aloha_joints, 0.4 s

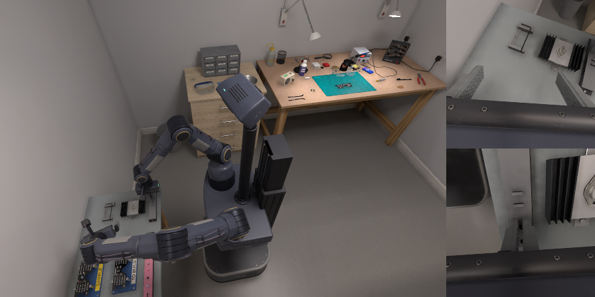R joints -43 46 -37 102 9 44 98, 454 -92 27, 0 0 -100, 100 0 0, 6. L joints 9 44 13 69 17 56 97, 632 110 152, 22 -68 -70, -95 -31 0, 110. Torso joints 444. Base. Camera 179 595 1150, -11 -65 -75, -98 18 0
[0.157, 0.765, 0.230, 1.204, 0.300, 0.972, 1.687, 1.00, -0.757, 0.799, -0.638, 1.778, 0.154, 0.771, 1.712, 0.05, 0.444, 0.000, 0.000, 0.000]

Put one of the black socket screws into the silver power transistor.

[0.157, 0.765, 0.230, 1.204, 0.300, 0.972, 1.687, 1.00, -0.769, 0.782, -0.647, 1.775, 0.147, 0.793, 1.717, 0.00, 0.444, 0.000, 0.000, 0.000]
